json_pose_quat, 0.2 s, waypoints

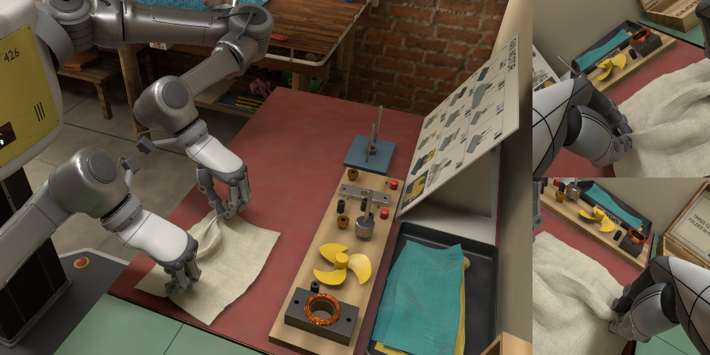R 525 -90 42, 3 7 -100, 100 0 3, 0, tips 17 41 135, 26 54 136, 8 57 137, -11 52 132. L 520 76 51, 3 -5 -100, -100 0 -3, 0, tips 18 -48 132, 24 -62 135, 7 -62 133, -11 -59 132. Base. Camera 854 -514 677, -30 72 -63, 92 39 1
{"right": {"position": [0.525, -0.090, 0.042], "rotation": [0.014, -0.707, -0.706, -0.037], "gripper": 0.000, "thumb": [0.017, 0.041, 0.135], "index": [0.026, 0.054, 0.136], "middle": [0.008, 0.057, 0.137], "ring": [-0.011, 0.052, 0.132]}, "left": {"position": [0.520, 0.076, 0.051], "rotation": [0.008, 0.706, -0.707, 0.029], "gripper": 0.000, "thumb": [0.018, -0.048, 0.132], "index": [0.024, -0.062, 0.135], "middle": [0.007, -0.062, 0.133], "ring": [-0.011, -0.059, 0.132]}, "base": [0.000, 0.000, 0.000]}

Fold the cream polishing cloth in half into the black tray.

{"right": {"position": [0.524, -0.090, 0.062], "rotation": [0.014, -0.706, -0.707, -0.036], "thumb": [0.021, 0.073, 0.121], "index": [0.021, 0.036, 0.128], "middle": [0.006, 0.044, 0.131], "ring": [-0.011, 0.052, 0.131]}, "left": {"position": [0.521, 0.077, 0.066], "thumb": [0.020, -0.066, 0.123], "index": [0.022, -0.047, 0.129], "middle": [0.006, -0.060, 0.132]}}
